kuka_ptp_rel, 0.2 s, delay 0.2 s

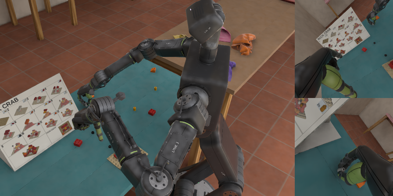R joints 68 21 -102 53 -131 35 -122, 648 -166 22, 0 -1 -100, 100 3 0, 7, tips 15 33 124, 24 53 125, 6 57 125, -10 41 59, -21 40 53. L joints 58 82 -42 128 84 -69 19, 401 288 335, 0 0 -100, -90 44 0, 72, tips 15 12 123, 15 -105 124, 6 -44 74, -10 -40 66, -22 -40 59. Torso joints 475. Base. Camera 29 981 1164, 17 -74 -65, -97 -25 4

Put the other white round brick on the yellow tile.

R: PTP_REL {A1 0.22, A2 0.70, A3 -0.09, A4 2.10, A5 -1.04, A6 0.73, A7 1.04}
R: GRIP(0.0)
L: GRIP(71.3)
